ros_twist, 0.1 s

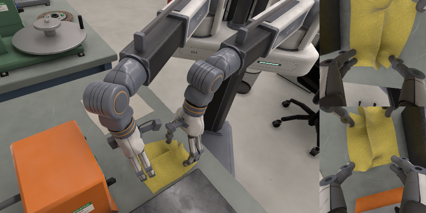R 603 -260 905, -12 24 -96, 85 53 2, 83, tips 0 -51 146, 12 50 147, -12 49 147. L 536 -163 885, 20 -11 -97, -67 -74 -5, 74, tips 0 46 145, 12 -45 147, -12 -44 147. Camera 900 -182 1414, -70 -9 -70, -19 98 6

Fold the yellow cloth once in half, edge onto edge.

right_twist: {linear: {x: -0.011, y: 0.017, z: -0.015}, angular: {x: 0.09, y: 0.00, z: 0.29}}
right_gripper: {position: 0.084}
right_thumb: {thumb_x: 0.000, thumb_y: 0.000, thumb_z: 0.000}
right_index: {index_x: 0.000, index_y: 0.000, index_z: 0.000}
right_middle: {middle_x: 0.000, middle_y: 0.000, middle_z: 0.000}
left_twist: {linear: {x: -0.003, y: 0.002, z: -0.010}, angular: {x: 0.10, y: -0.03, z: -0.27}}
left_gripper: {position: 0.078}
left_thumb: {thumb_x: 0.000, thumb_y: 0.000, thumb_z: 0.000}
left_index: {index_x: 0.000, index_y: 0.000, index_z: 0.000}
left_middle: {middle_x: 0.000, middle_y: 0.000, middle_z: 0.000}
